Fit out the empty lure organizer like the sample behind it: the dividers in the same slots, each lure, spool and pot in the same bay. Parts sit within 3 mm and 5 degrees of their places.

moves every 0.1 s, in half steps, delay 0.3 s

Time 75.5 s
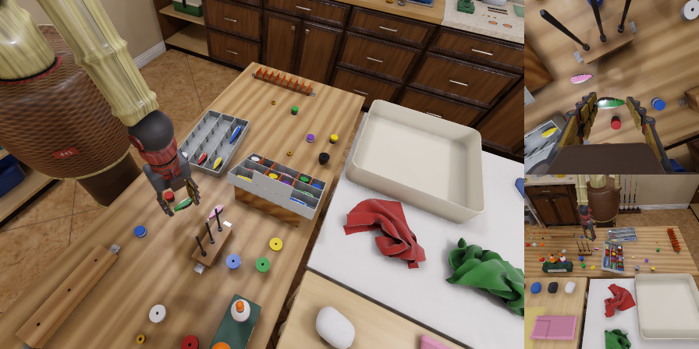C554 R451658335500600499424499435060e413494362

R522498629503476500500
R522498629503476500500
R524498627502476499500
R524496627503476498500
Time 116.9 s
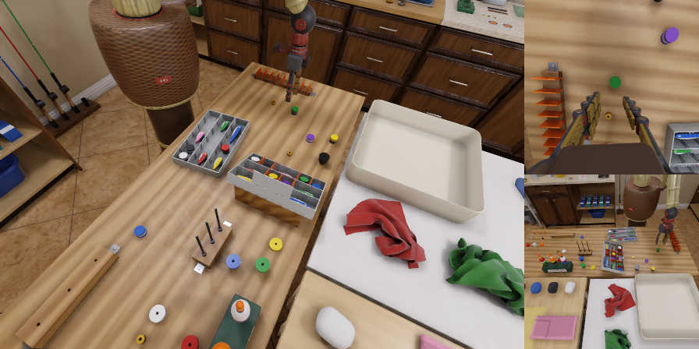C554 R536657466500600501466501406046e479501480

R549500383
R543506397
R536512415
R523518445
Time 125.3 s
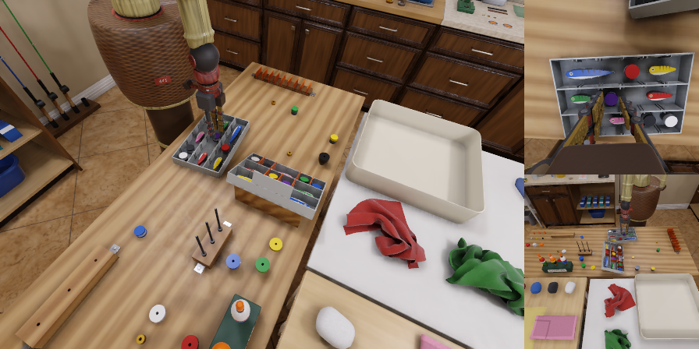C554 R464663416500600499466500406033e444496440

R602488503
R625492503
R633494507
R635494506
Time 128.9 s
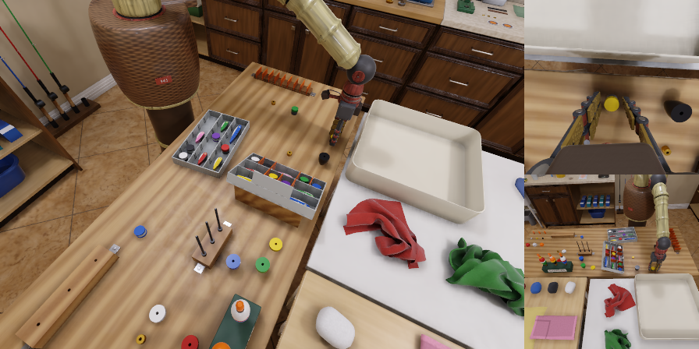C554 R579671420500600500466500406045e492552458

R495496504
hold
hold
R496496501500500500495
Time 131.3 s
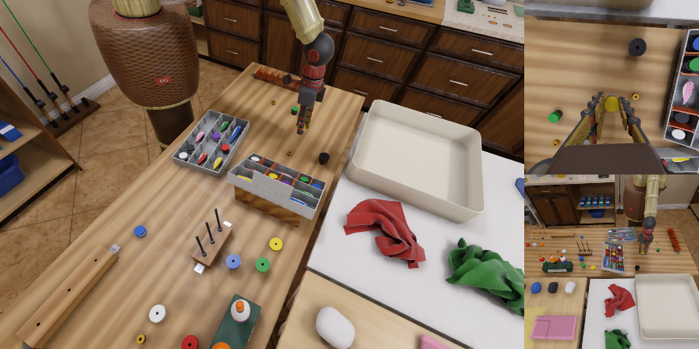C554 R540656416501600500466500406027e476513453

R364496486
R365496484
R365496484
R365498484
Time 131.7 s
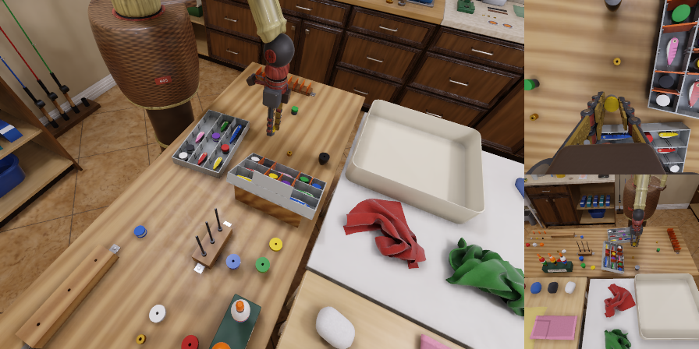C554 R513656412501600500466500406027e464502449

R365498484
R368500485
R384508485
R404514490
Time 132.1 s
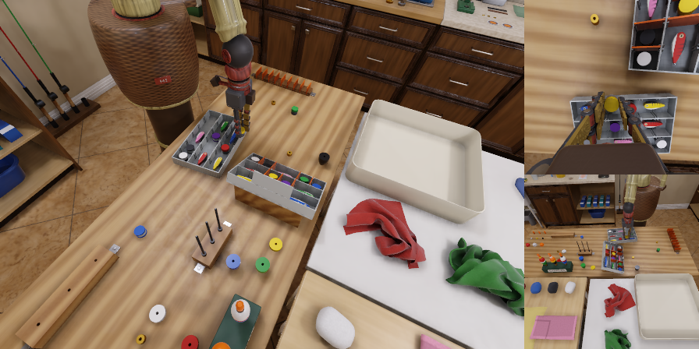C554 R485656409501600500466500406027e451495444

R437520493
R465522497
R486514498
hold
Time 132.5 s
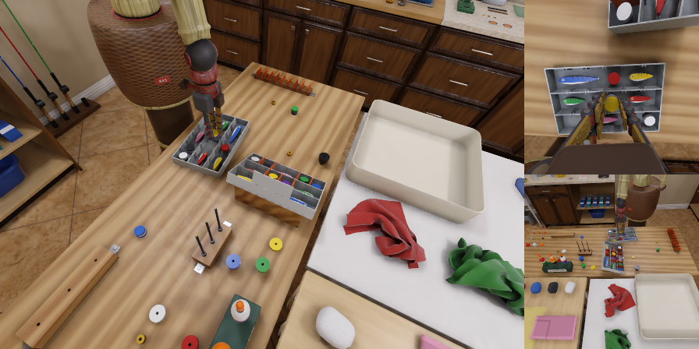C554 R465658406501600500466501406027e439492439

hold
hold
hold
R497512502
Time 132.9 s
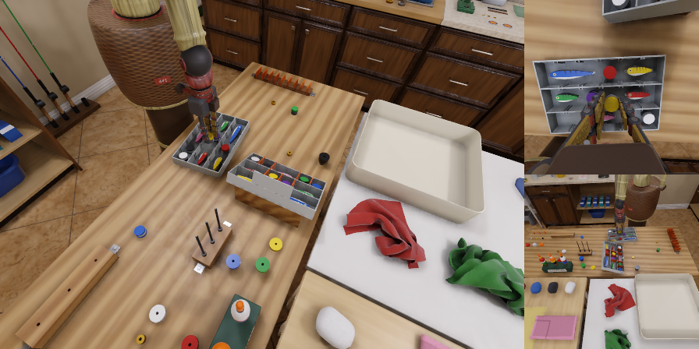C554 R461661406500600500466500406027e438495437

R497528502
R497538502
R497536500
R498528501
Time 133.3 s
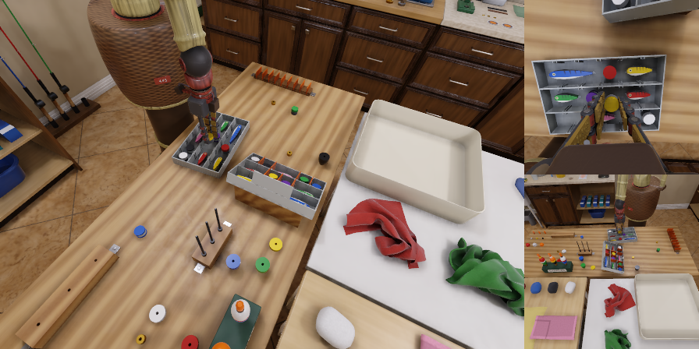C554 R461663406500600500466500406027e438495436

R497516502499500498510
R497504502499500498505
hold
hold
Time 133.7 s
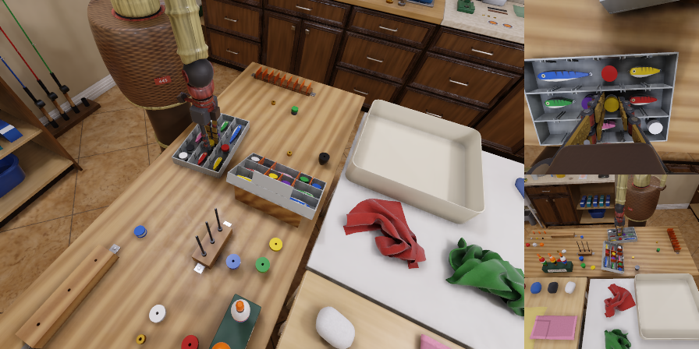C554 R461670406500600500466500406027e440502433

hold
hold
hold
hold
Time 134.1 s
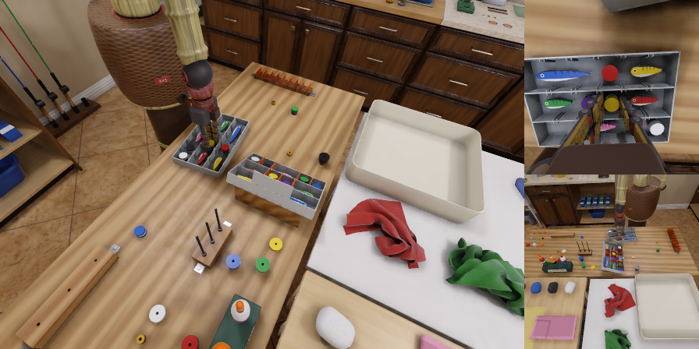C554 R461671406500600500466500406035e441502433

R498480501
R497462500
R497446500
R494444499500500500514
R492452489
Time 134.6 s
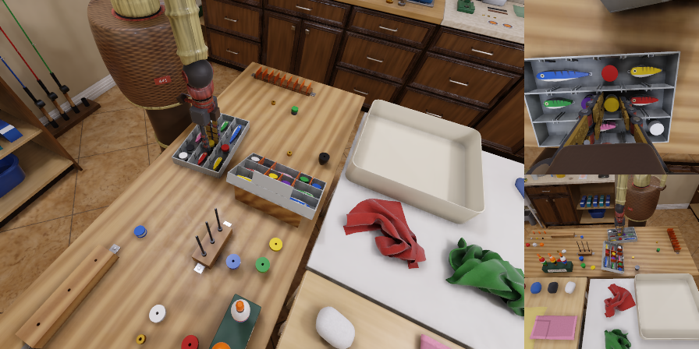C554 R461670406500600500466500406032e440502433

R485468474
R472482443
R460488415
R446492393
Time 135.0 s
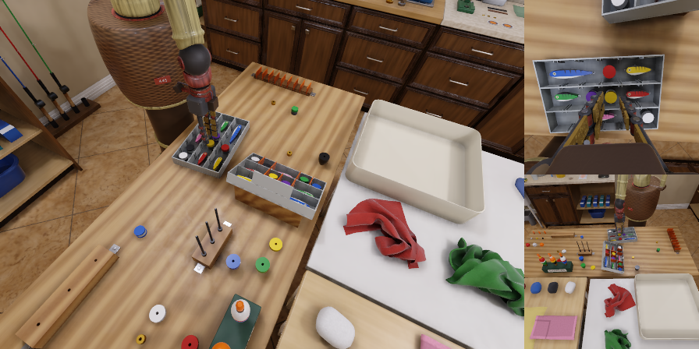C554 R460660405500600499466499406032e437493437

R439494386
R439496380
R441496382
R441496382
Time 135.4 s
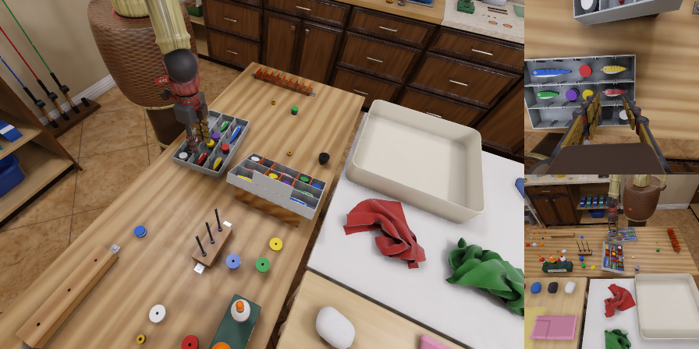C554 R453657390500600500466500406046e430494430

R439496380
R439498380
R441498382
R442498381
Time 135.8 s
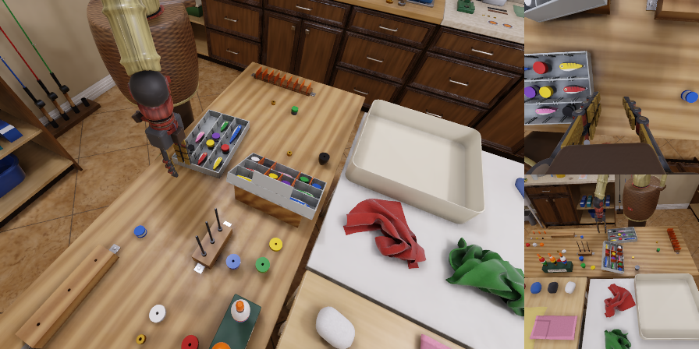C554 R441657365501600501466501406046e421500419

R445500384
R448506399
R458512419
R475518447
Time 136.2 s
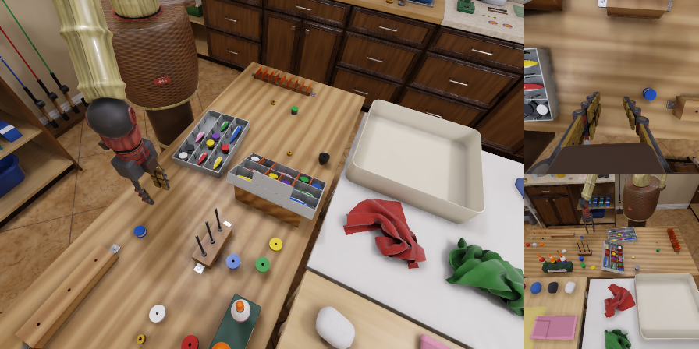C554 R431657343501600501466501406046e412510409

R487518472
R497510492
R500500500
hold
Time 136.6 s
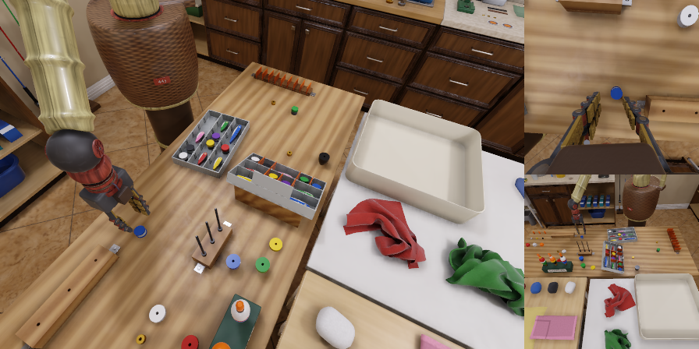C554 R421660322501600501466501406046e407522401

R501498504
hold
hold
hold
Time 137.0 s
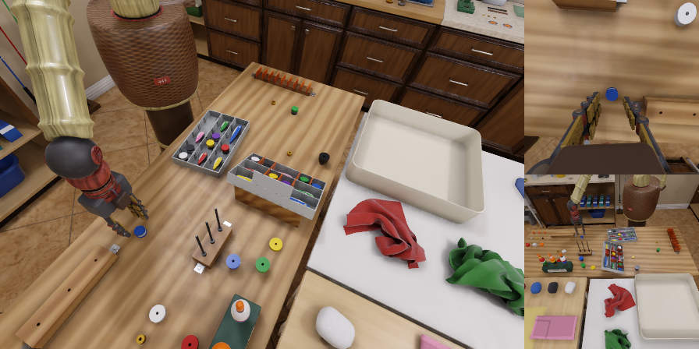C554 R420662321500600500466500406046e407524400

R504496505
hold
hold
hold
R503508500
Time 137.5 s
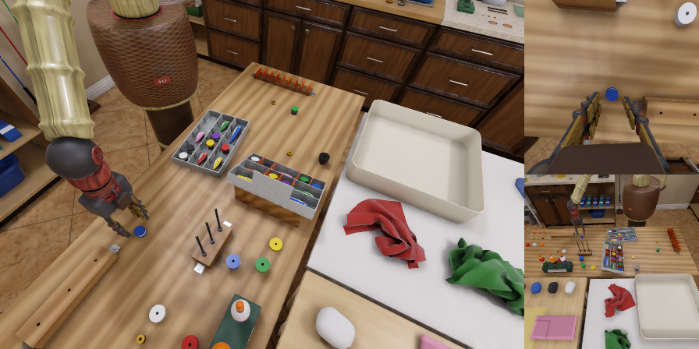C554 R420662321500600500466500406046e407524400

R504522499
R504532499
R503530500
R501524502
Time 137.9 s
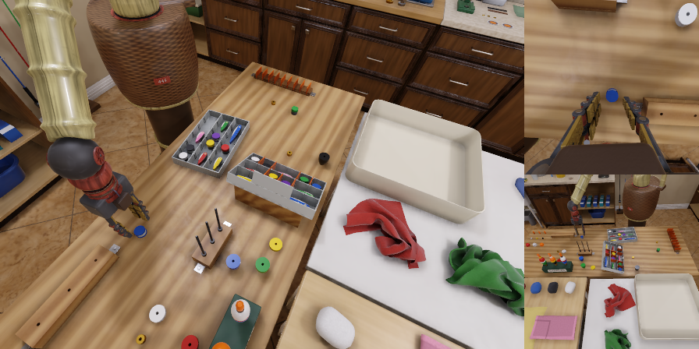C554 R421663321500600500466500406046e407525400

R501514504
R500504503
hold
hold
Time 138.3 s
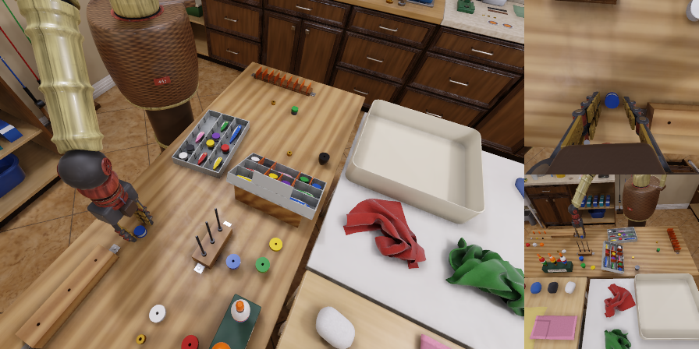C554 R421670320500600500466500406046e407530399

R501496502500500500478
hold
hold
hold
hold
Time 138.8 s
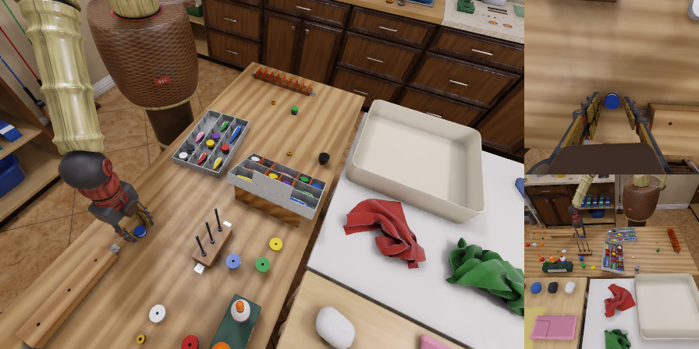C554 R421671320500600500466500406046e407531398

hold
hold
hold
hold
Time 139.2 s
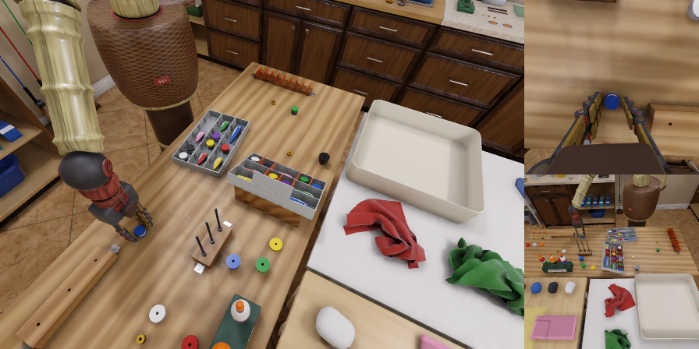C554 R421671320500600500466500406041e407531398

R500496503500500500495
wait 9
R502480503
R502460506
R504440512
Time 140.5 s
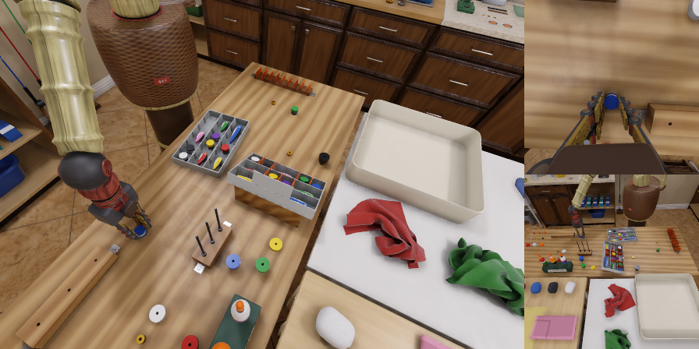C554 R421671320500600500466500406028e407531398

R507436530
R518442557
R527454585
R536472613
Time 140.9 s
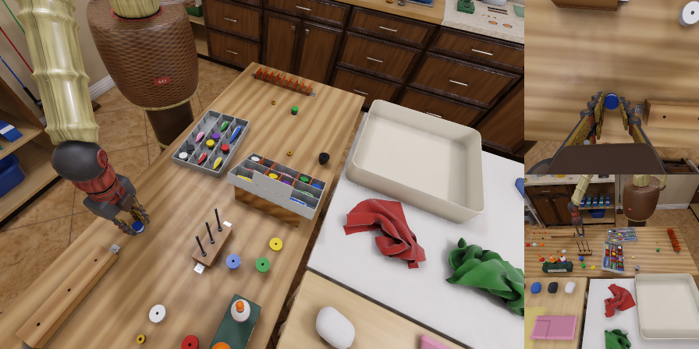C554 R421663321501600500466500406028e407526400

R539482628
R541492637
R541496637
R541498637
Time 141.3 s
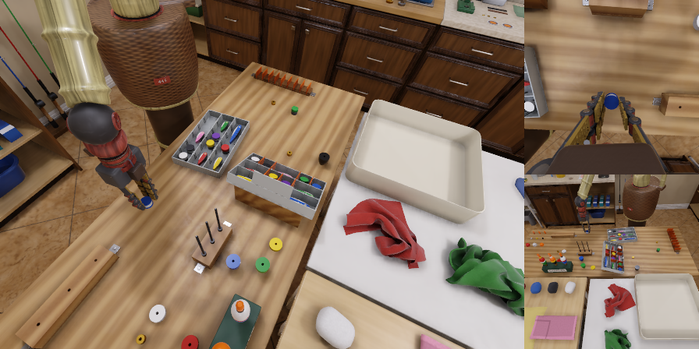C554 R427655339500600499466499406028e410510408

R542498634
R540496635
R540498635
R540498635
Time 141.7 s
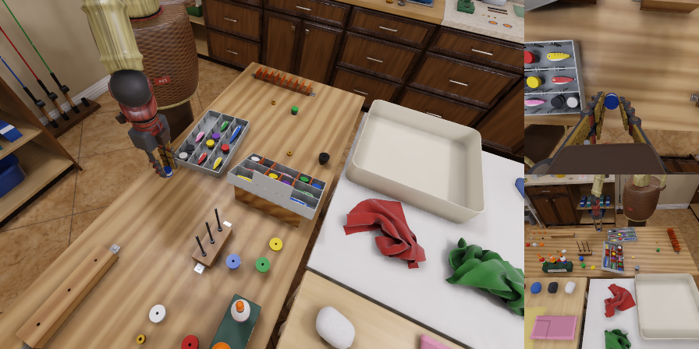C554 R434655364500600499466499406028e416498419

R540498635
R540496635
R539496634
R540498633
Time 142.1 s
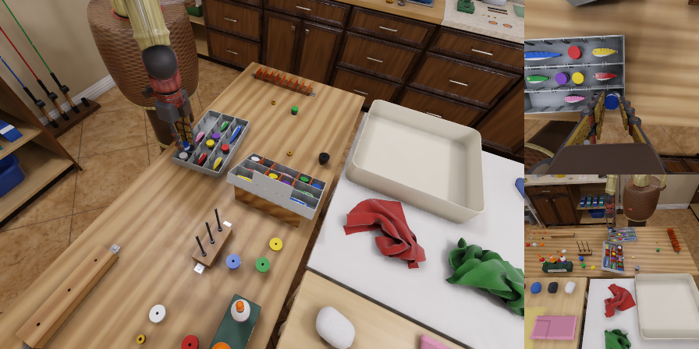C554 R444655394500600499466499406028e424491431

R539502631
R534508617
R527516598
R518520564
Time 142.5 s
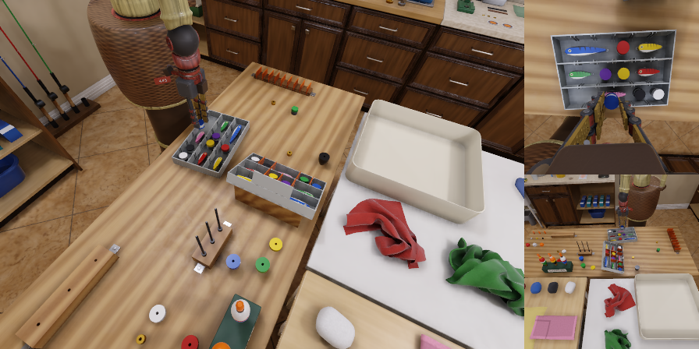C554 R452655421500600499466499406028e433486444

R509522536
R504514512
R500504503
R498498501
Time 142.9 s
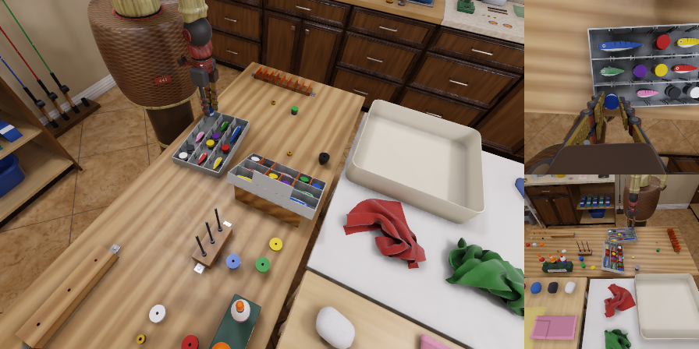C554 R457658438500600499466499406028e441487453

hold
hold
hold
hold
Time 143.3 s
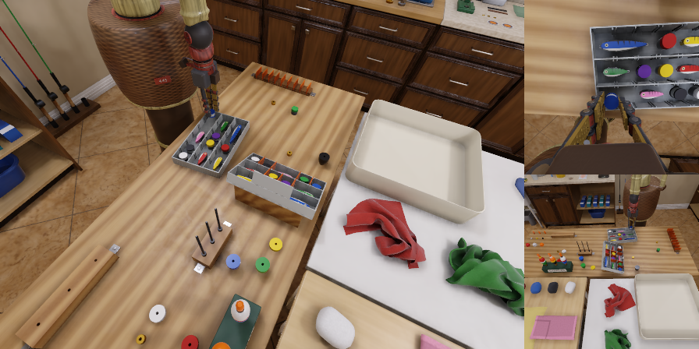C554 R458660440500600500466500406028e443489453

R496498498
hold
hold
R496496501
hold
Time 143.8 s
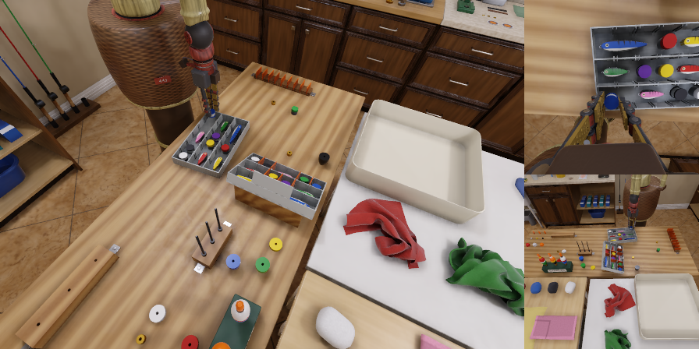C554 R458660440500600500466500406028e443489453

hold
R496512501
R496526501
R497538502
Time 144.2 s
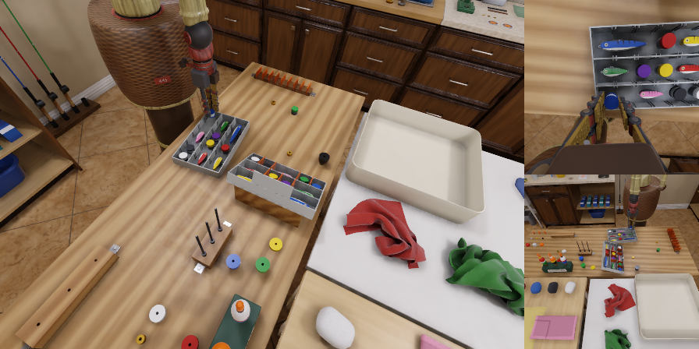C554 R457660440500600500466500406028e443489453

R498538501
R498530501
R497516500499500498510
R496504501499500498505
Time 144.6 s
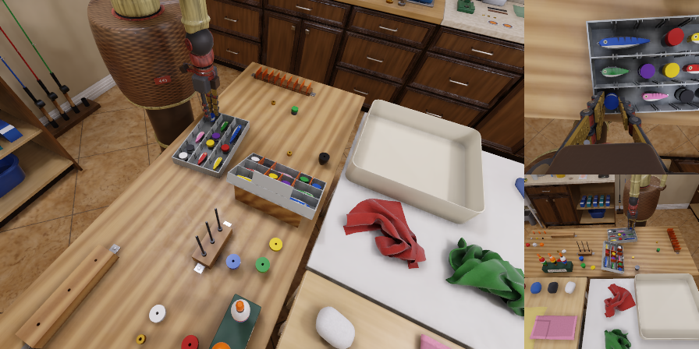C554 R457666440500600500466500406028e445493451

R497500502
Re501506502
hold
hold
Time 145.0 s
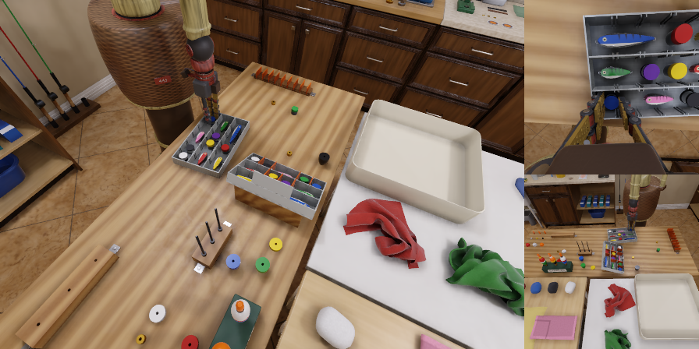C554 R457670440500600500466500406028e446498449

hold
hold
R496496501501500502500
R492496499506500501500
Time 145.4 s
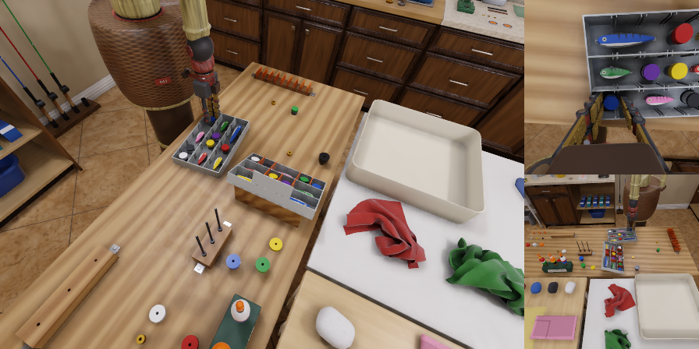C554 R457670440500600500466500406037e446498450

R495496496512500496500
R496492495523500490500
R496488495532500486500
R497488492536500485500e457524457
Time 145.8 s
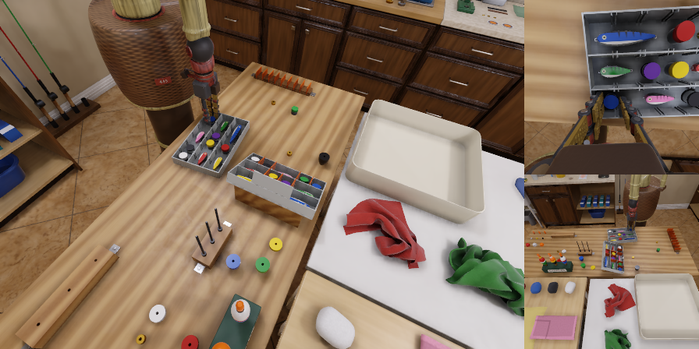C554 R457670439500600502466502406033e445498450

R497490490538500487500
R498492491538500487500
R498494497535500486500
R499494508523500490500
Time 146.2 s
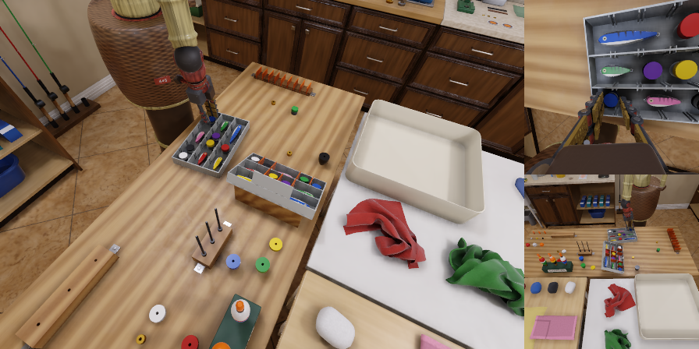C554 R456669439508598521467522408033e432502449

R500494517
R502496519
R501496514
hold
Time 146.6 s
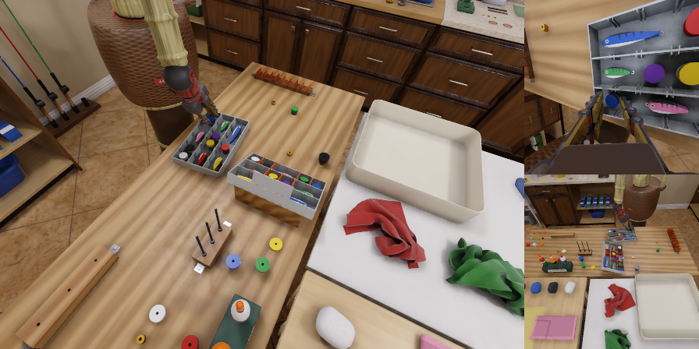C554 R457668438516589543470546416033e428508439

hold
hold
hold
R498480501
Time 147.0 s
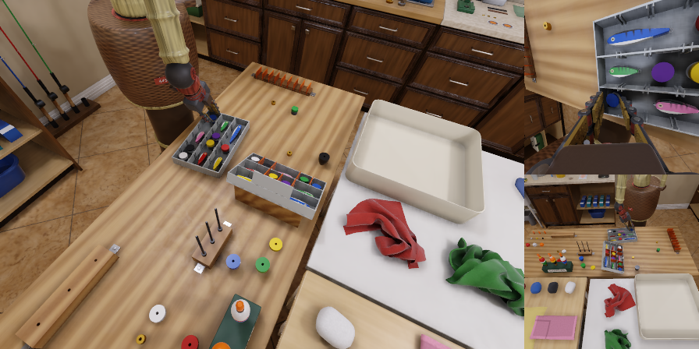C554 R457668440516589543470545416033e428508440

R498464501496500501500
R497452500491500502500
R496452501488500504500
R501456502485500506500
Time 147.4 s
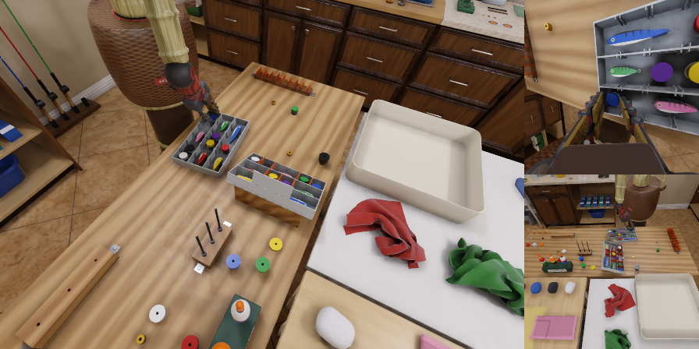C554 R457666440516589543470545416033e428507440

R511466502483500508512
R530476507477500510500
R550484510470500513500
R564490514464498512500
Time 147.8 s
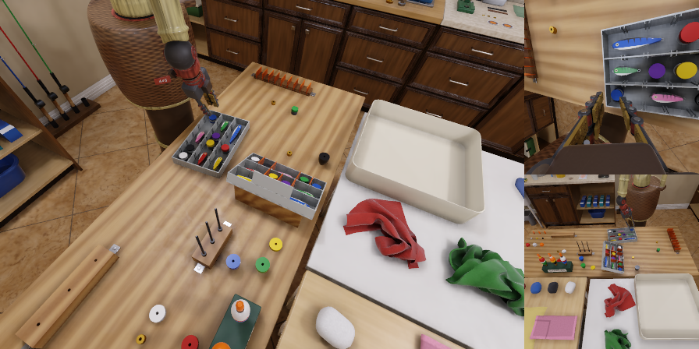C554 R458657440513593534468536412033e427497447

R569494515464498512500
R575494519470500510500
R580494520479502506500
R593496523
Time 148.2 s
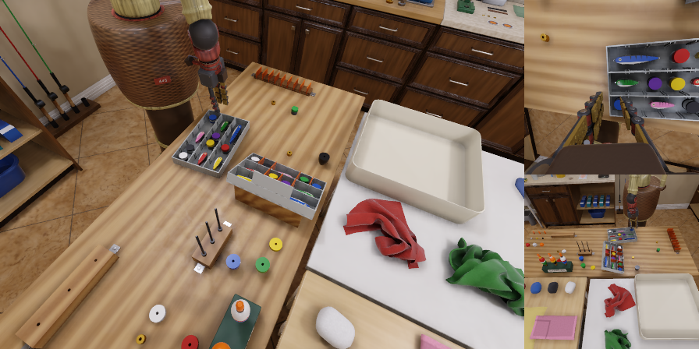C554 R468655442504599513467513407037e435490458

R608498526497500500500
R621496531
R625496533
R628496533
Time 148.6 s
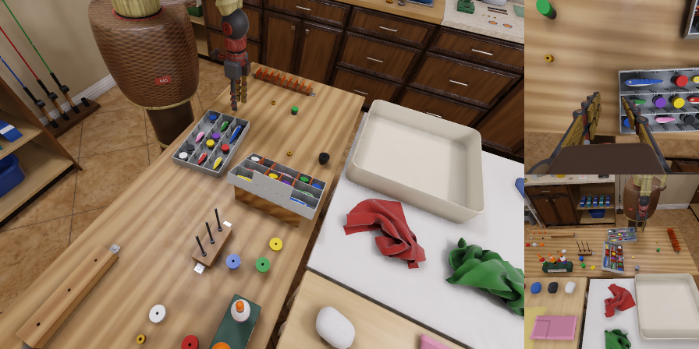C554 R487655446500600500466500406045e449489466

R627496535
R625498533
R623502533
R609512528
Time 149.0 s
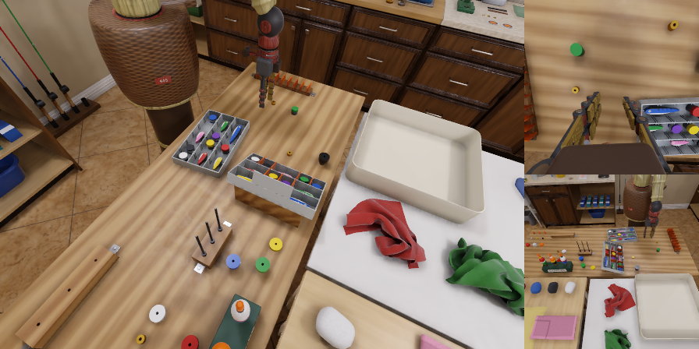C554 R513655453499600500467499406045e462495472

R590522522
R556528515
R529526508
R505516504
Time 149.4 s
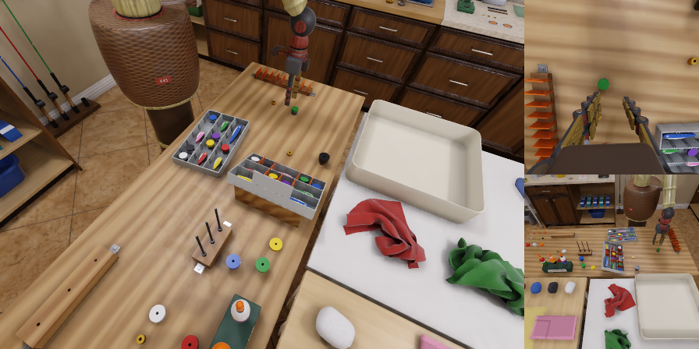C554 R537657459499600500467499406045e474504477

R498504501
hold
hold
R496510501
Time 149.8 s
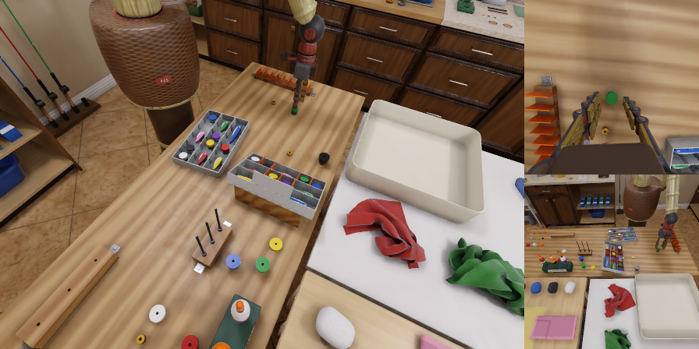C554 R544662461499600500467500406045e479511478

R494524502
R492536503
R496536501
R496528501
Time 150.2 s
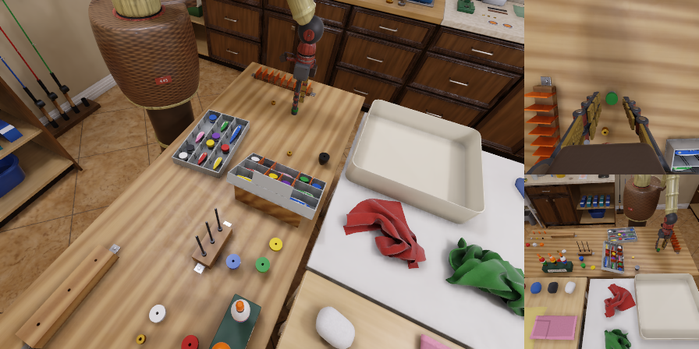C554 R543663461500600500466500406045e479511478

R496516501
R498504501
hold
hold
